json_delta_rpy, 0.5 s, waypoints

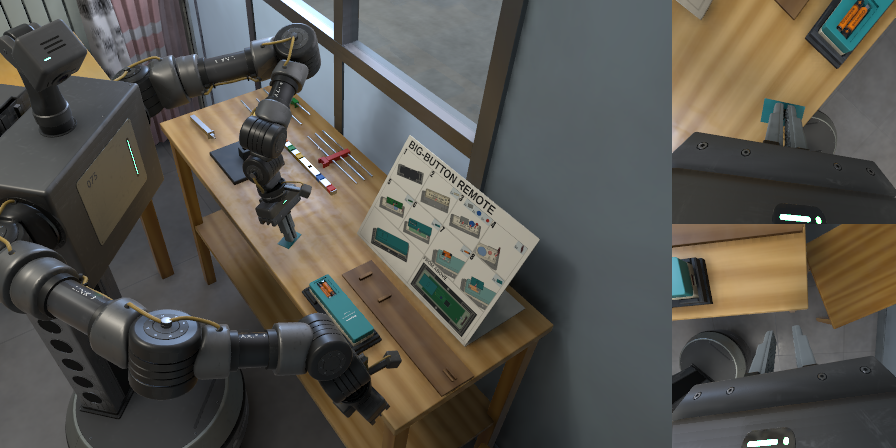R 709 -237 80, 20 28 -94, 81 -59 0, 24. L 441 169 78, 28 -10 -96, -32 -95 0, 5. Base. Camera 766 -790 1133, -15 69 -71, 98 21 0

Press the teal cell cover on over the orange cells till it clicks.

{"right": {"position": {"x": -0.1, "y": 0.0, "z": 0.1}}, "left": {"position": {"x": 61.2, "y": -59.3, "z": -0.3}, "rotation": {"roll": 0.0, "pitch": -0.1, "yaw": 33.7}, "grip": 0.00}}
